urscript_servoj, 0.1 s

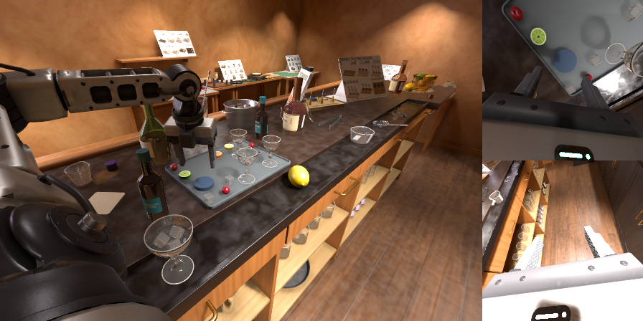R joints 112 64 -90 119 63 -65 -125, 530 -232 247, 84 12 -53, 14 -99 0, 76. L joints 32 105 -30 108 -85 83 52, 342 507 96, 13 12 -98, 67 -75 -1, 72. Torso joints 482. Base. Head 48 30. Camera 101 67 381, 58 64 -50, 74 -67 0
servoj([1.9554, 1.1198, -1.5773, 2.0836, 1.0957, -1.1259, -2.1779]) # right
rq_move(78) # right
servoj([0.5557, 1.8361, -0.5237, 1.8842, -1.4858, 1.4414, 0.9131]) # left
rq_move(88) # left
set_torso([0.482])
set_base([0.000, 0.000, 0.0000])
set_head([0.8365, 0.5227])

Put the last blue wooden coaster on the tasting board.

servoj([1.9557, 1.1215, -1.5771, 2.0849, 1.0958, -1.1258, -2.1779]) # right
servoj([0.5095, 1.7483, -0.5058, 1.8145, -1.5448, 1.4295, 0.8689]) # left
set_head([0.8335, 0.5231])
